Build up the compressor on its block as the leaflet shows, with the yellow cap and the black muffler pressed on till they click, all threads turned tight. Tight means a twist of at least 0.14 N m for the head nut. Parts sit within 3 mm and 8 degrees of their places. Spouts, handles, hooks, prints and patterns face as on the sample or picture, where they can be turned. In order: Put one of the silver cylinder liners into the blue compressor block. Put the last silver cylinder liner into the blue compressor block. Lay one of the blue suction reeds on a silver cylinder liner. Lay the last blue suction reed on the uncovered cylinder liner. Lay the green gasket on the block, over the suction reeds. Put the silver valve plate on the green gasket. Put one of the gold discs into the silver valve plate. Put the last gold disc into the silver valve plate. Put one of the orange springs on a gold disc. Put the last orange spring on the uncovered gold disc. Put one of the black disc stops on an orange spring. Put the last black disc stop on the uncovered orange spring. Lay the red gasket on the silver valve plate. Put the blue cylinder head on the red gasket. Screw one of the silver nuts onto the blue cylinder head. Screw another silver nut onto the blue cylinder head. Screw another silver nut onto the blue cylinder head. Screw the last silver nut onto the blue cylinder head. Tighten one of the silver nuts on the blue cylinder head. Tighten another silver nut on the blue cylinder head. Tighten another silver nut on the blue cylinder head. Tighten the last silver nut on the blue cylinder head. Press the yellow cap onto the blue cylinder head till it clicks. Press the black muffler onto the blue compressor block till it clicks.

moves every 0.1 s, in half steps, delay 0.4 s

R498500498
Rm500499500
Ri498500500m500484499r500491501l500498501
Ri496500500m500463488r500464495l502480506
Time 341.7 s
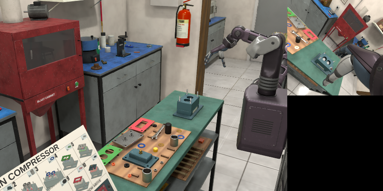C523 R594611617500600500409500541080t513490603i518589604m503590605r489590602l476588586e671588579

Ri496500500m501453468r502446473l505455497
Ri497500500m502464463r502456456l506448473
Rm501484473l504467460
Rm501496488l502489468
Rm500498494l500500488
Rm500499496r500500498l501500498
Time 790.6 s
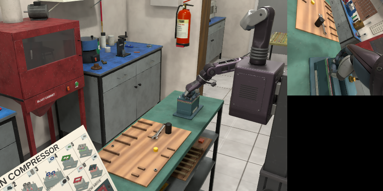C523 R566667628495598518403500474006t515526590i515553592m505536561r492534555l482533550e654609629

R516498495t501503499
R519500513t500501500
R512500523
R502500528
R492500529
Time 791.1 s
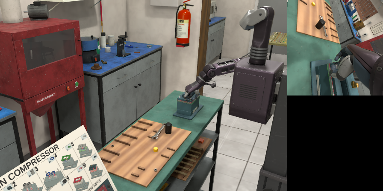C523 R567667624496598518403501474007t515525591i515553592m505536563r492534555l482533550e655609629

R483502519i500496499
R480500503i500495499
R478500494
R483504481i500499500m500501502
R492502472
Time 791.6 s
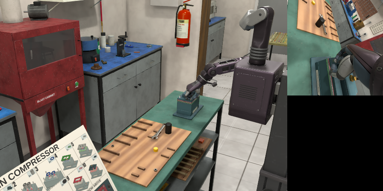C523 R568667628496598517404501473007t515526591i515556592m505536562r492534555l482533550e655609629

R504500470i500501500
R512498477
R518500493t501504498
R519500513t500501499
R512500523
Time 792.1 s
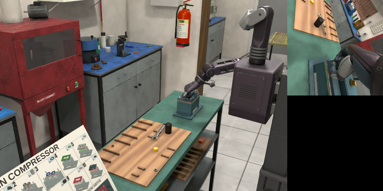C523 R565667626496598518403501474009t514523592i515552592m505537563r492534555l482533550e653610630

R502498528
R490500529
R483502519i500496499
R480500503i500495498
R478500494
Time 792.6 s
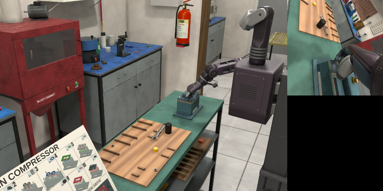C523 R569667626496598517404500473008t515526590i515556593m505537563r492534555l482533550e657608629

R483504481i500499499
R494502470m500500501
R506500470t501502500i500501501
R512498477
R516498495t501503499
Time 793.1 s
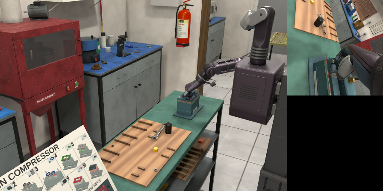C523 R565667628496598518403501474007t514525590i515552591m505537562r492534555l482533550e653610630

R517500513t501501500
R512500523
R502500528
R492500529
R483502519i500496498
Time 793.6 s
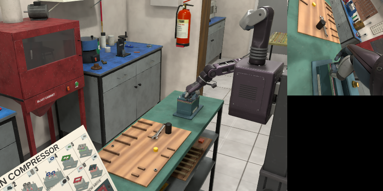C523 R568667624496598518403501474006t514526590i515553592m505537563r492534555l482533550e656609629

R480500503i500496498
R478500494t499500500i500496499e480498507
R483504483i500499500e486498505
R492502472
R506498470i500501500
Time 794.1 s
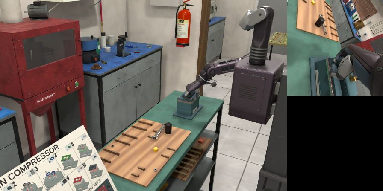C523 R567667628496598518404500473006t515526591i515554592m505536561r492534555l482533550e655609629

R512498475t502503499
R516500493t502504498
R517500513t501501499
R514500525
R504500528
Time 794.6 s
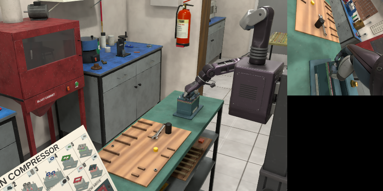C523 R566667624496598518403500474008t514524591i515553591m505537563r492534555l482533550e654609629

R492500529
R483502517i500495499
R480500503i500495499
R478500494i500496499
R481502483
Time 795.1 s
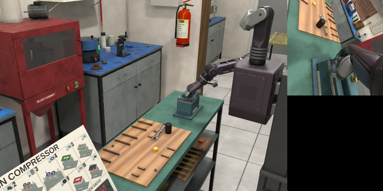C523 R568667627496598518404500473008t515526590i515557592m505537563r492534555l482533550e656608629

R492502472i500501500
R502500476t500501500i500502500
R508498493
R507498508
R505500510
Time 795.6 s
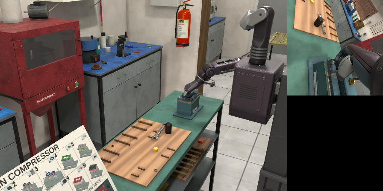C523 R565667627496598518403501474008t514524591i515552591m505536562r492534555l482533550e653609630

hold
hold
Ri500501500
hold
hold
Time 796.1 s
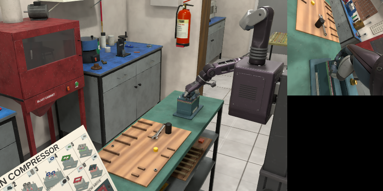C523 R566667626496598518404500474008t514525590i515554591m505537563r492534555l482533550e655609629

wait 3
R501498492
R503498490t500503499i500497499m500500499l500500499
R510500495t501500500i499500500l501500500
R512500505t500504499i500496499r500500499l500500499
R507500516t501507497i501494497m500500497r500500497l500500498
R500500524t501509496i502489495l500500498
R490500523m500500497l501500498
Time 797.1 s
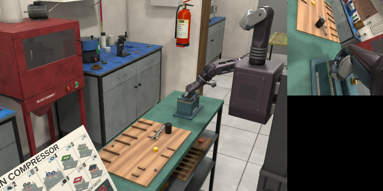C523 R567667626496598518403501474006t514526590i515553591m505537562r492534555l482533550e655608629

R485500509t500503499i502490496m500500497r500500498l501501498
R482502497t499493503i500501501m500501503r500500502l500500502
R483504481t499492503m500501505r500500502l500500501
R490502469t500491503i499506503r500500503l500499502
R500500468t500495502i499502501m500500504l500500502
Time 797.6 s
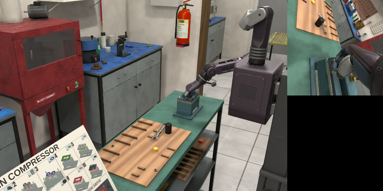C523 R567667629496598518404501474001t516531588i515552590m505537558r492534553l482533548e655609629

R510498473m500499501
R517498485t503501500l500500501
R518500505t501503499
R517500519t501504499
R508500526
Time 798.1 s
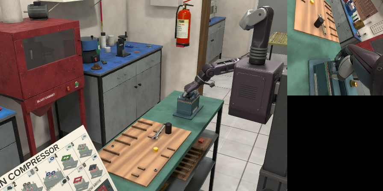C523 R565667625496598518403501474011t513521592i515554592m505537563r492534555l482533550e654609630

R498500528t500502499
R488502523i501496498
R481500511i501495498
R478500499
R479502489500502498500i500497499
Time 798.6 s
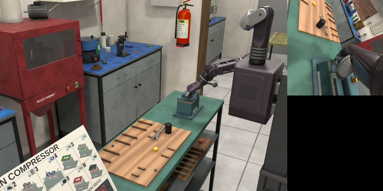C523 R568667627496598518404500474009t515525591i514557593m505536562r492534555l482533550e656608629

R488504477i500500501m500501503
R498500470
R510498471t501503499m500501500
R515498483i500501500
R516500505t501503499m500500499
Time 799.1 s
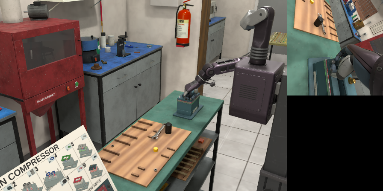C523 R565667628496598518403501474008t514524591i515552591m505536562r492534555l482533550e653610630

R515500519t501501500
R508500528
R498500528t500499500
R488500523i500496499
R481500509i500495498
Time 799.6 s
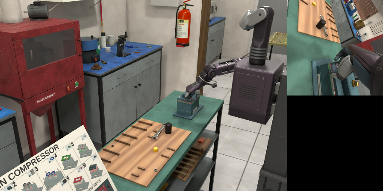C523 R568667625496598518403501474006t515526590i515553592m506537562r492534555l482533550e656609629

R478500501m499500502
R479504487i500498499
R488504475i500500501
R500500468t500501500
R510500471i500501500
